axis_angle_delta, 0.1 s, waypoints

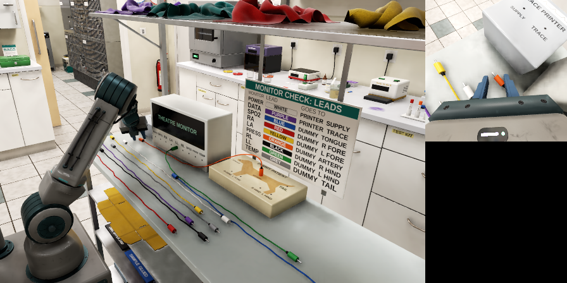R 526 410 884, 40 43 -81, 84 -52 14, 34. Base. Camera -20 -827 1437, 56 72 -40, 79 -61 1

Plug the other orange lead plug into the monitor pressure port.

position: -0.2 0.1 0.0; rotation: 0.33 0.94 0.04 1.3; gripper: 1.9
base: 0.0 0.0 0.0
